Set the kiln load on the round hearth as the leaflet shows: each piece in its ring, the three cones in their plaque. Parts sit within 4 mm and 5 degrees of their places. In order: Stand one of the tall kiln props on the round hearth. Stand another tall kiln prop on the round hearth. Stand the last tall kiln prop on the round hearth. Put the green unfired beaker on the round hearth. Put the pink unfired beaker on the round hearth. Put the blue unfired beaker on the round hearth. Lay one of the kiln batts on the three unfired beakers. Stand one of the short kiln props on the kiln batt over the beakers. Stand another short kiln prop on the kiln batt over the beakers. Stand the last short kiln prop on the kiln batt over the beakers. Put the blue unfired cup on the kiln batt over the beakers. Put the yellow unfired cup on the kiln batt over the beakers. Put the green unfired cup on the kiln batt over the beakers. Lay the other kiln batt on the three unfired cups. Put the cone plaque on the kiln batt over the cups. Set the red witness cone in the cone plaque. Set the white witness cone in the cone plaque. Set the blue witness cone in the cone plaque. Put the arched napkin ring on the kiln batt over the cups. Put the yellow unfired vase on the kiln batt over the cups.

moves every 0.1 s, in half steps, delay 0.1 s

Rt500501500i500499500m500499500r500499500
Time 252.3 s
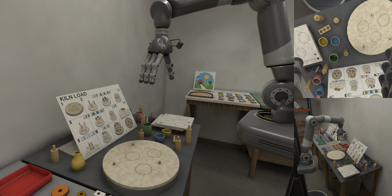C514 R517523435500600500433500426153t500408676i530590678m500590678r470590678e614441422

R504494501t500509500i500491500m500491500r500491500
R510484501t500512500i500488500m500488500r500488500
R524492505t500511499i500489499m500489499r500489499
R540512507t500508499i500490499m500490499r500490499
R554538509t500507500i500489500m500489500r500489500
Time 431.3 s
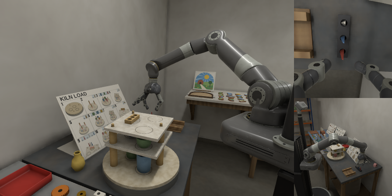C514 R511586521499600500408499538046t500464676i530625657m500533678r470625657e594480480

hold
hold
R499514498501500498500t500506500m500495500
R499530498
R498544499
R502548501t500506500m500496500e496526515
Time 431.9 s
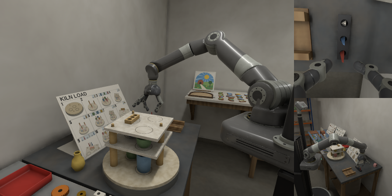C514 R511590521499600501408499538039t500468676i530625657m500530678r470625657e593482481

R502540499t500506500m500496500e498522514
R500526500500498500500t500506500m500496500
R500512500t500506500m500496500
Rt500506500m500496500
Rt500506500m500496500
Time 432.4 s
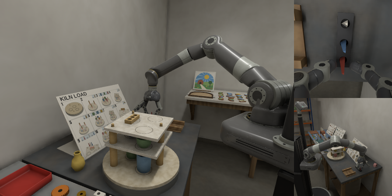C514 R511599521500600500407500538026t500476676i530625657m500525678r470625657e592486484

Rt500506500m500496500
Rt500506500m500496500
Rt500506500m500496500
Rt500506500m500496500
Rt500506500m500496500
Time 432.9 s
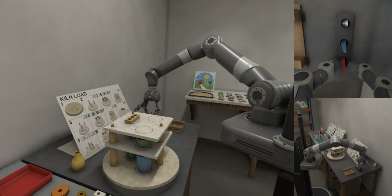C514 R511599521500600501407499538012t500484676i530625657m500519678r470625657e592486484

Rt500506500m500496500
Rt500501500m500499500
Rt500503498i500497502m500495498r500498501
Rt500504497i500493506m500492496r500494505
Ri500493506m500492497r500492506
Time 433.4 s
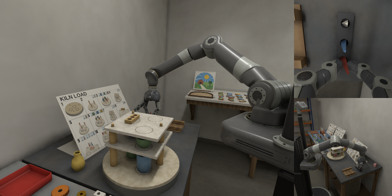C514 R511599521500600501407499538006t500488676i530624657m500517678r470624658e592486484

Rt500505498i500492506m500492498r500492506
R500498500t500507498i500492506m500491498r500492506
R500490500i500492506m500490497r500492505
R500480500t500507497i500492505m500490496r500492505
R499466496t500507497i500492505r500492505
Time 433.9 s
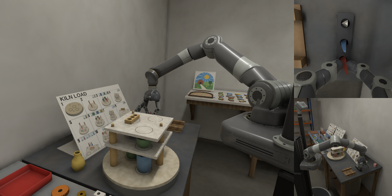C514 R511598521500600501407499538004t500489676i530613666m500515678r470612666e592486483

R498452491i500492505r500492505
R496432476i500492505r500492505
R492416454i500492504r500492504
R486414432i500494503r500492504e509448461
R484420417i500495502e507450458
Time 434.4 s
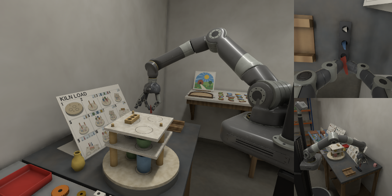C514 R510582515499600501407499538004t500489676i530601674m500515678r470601673e594476477

R484430408
R482436401
R479442397
R479446397
R480452395
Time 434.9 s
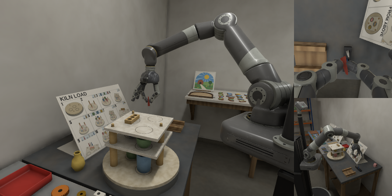C514 R505563490499600501407499538004t500489676i530596676m500515678r470595676e596462464

R480454393e497472458
R479458390e496476462
R479462390e492478460
R477464388e490480460
R477464388499500502500e489484459
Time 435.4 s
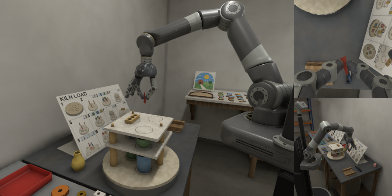C514 R499551460499600501407499538004t500489676i530596676m500515678r470595676e594454451

R479468388
R479472388
R477476388
R477478388
R478482386
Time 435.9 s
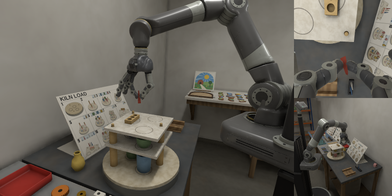C514 R493542428499600501407498538004t500489676i530596676m500515678r470595676e590451440

R479486388
R481494397e464510481
R484502410
R486512432
R491520450
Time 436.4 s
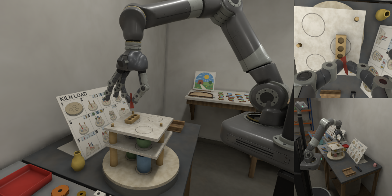C514 R488540399499600502407498538004t500489676i530596676m500515678r470595676e580452433

R495524474
R500524494
R500514500
hold
R500498500499500502500
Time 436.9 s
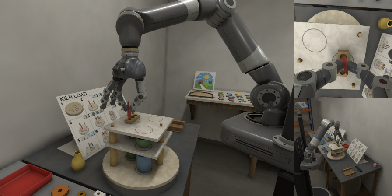C514 R487545392499600501407498538004t500489676i530596676m500515678r470595676e575455431

hold
hold
hold
R502502499501500502500
R504502499503498505500
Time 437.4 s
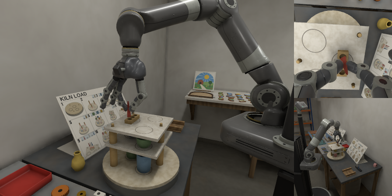C514 R486545392498600501407498538004t500489676i530596676m500515678r470595676e576454432

R504502499503498505500
R504502501503500505500
R504504501503500505500
R504502499503498505500
R502504499
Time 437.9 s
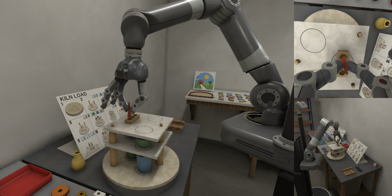C514 R487546392493600504407493537004t500489676i530596676m500515678r470595676e579452430

R500510500
R499512502
R499510502
R502510501499500502500
R500510500
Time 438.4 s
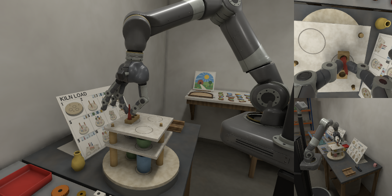C514 R487548392492600504407491536004t500489676i530596676m500515678r470595676e578452430

hold
R500502500
hold
R502500501
Rt500505498i500499500m500492497
Rt500502499m500497499
R500500500500498500500t500499500i500501500m500501500
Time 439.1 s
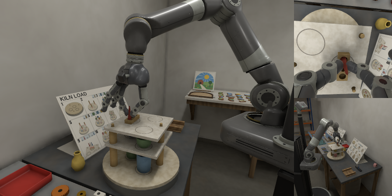C514 R487550392492600504407491536004t500489676i530595676m500515678r470595676e579452431

R500500500500500500500t500498500i500501500m500502500
R500498500500504500500t500497500m500503500
R500498500500502500500t500496500m500504500
R500496500t500485500i500514492m500511500r500514492
R502484501500498500500t500480500i500519489m500516500r500520489
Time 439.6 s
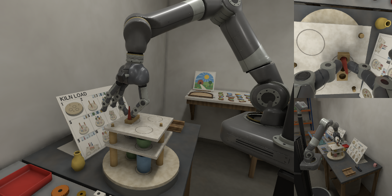C514 R487549392492600504408491537010t500486676i530596676m500519678r470595676e579452431

R502468501i500520488m500512500r500520488
R500452500i500516489m500506500r500516488e511494497
R499444502i500510492r500511491e511494497
R503456519501500498500i500506494
R505474541i500503497
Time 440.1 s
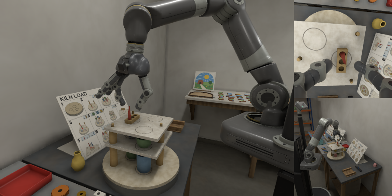C514 R487540392491600504407490536043t500466676i530622660m500533678r470620661e582451430

R510496569499500498500i500505496
R515512594i500505496r500501499
R522522608499502498500i500504496
R525526611
R524528613499500498500e528502535
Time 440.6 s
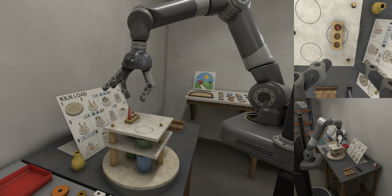C514 R491539413493600503407492537044t500466676i530624658m500533678r470624657e589449434

R526530613i500504496e523506538
R528532616501500498500e521508537
R528534614501502498500
R527534611501502498500
R525536611
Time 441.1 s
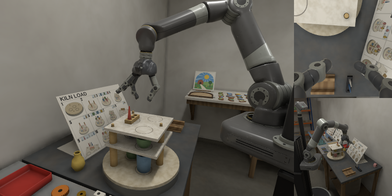C514 R498548444495600502407494537044t500466676i530622660m500533678r470624657e596450444

R525538611501500498500
R525540611
R521544610501500498500e501532554
R517548609501502498500e498538558
R512556605501502498500e493542556
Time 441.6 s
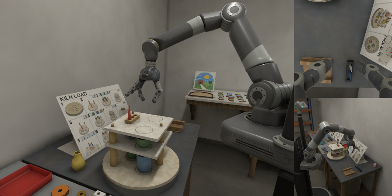C514 R505559475496600502407496537044t500466676i530622660m500533678r470624657e599456457

R506560597501500498500
R498566581501500498500
R490568564
R487564540501500498500
R486554521
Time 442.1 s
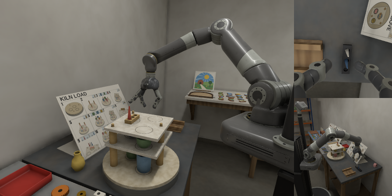C514 R506576500499600500407499538044t500466676i530622660m500533678r470624657e594470471

R490542507
R494528500
R498512499
hold
R500500500
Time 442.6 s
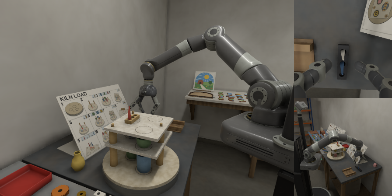C514 R504586503500600500407500538044t500466676i530622660m500533678r470624657e589476475

R500500500
R500502500t500505500i500503497m500496500
R500514500500502500500t500506500m500495500
R500528500m500495500e497516512
R500542500t500506500m500495500e494522515
R500548500t500506500m500495500e492524514
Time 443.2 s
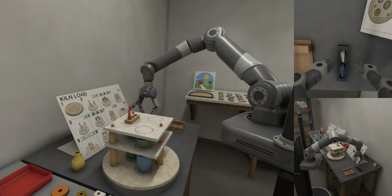C514 R503590503500600500408499539035t500470676i530621660m500529678r470624657e589478476

R499540498t500506500m500495500
R499528498t500506500m500495500
R500514500t500506500m500495500
Rt500506500m500495500
Rt500506500m500495500
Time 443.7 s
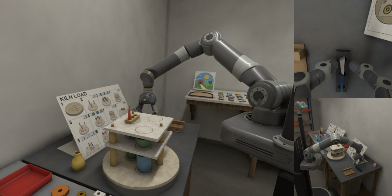C514 R503599503500600500408499539020t500478676i530621660m500522678r470624657e587482479

Rt500506500m500495500
Rt500506500m500495500
Rt500506500m500495500
Rt500506500m500495500
Rt500502499i500503497m500496499
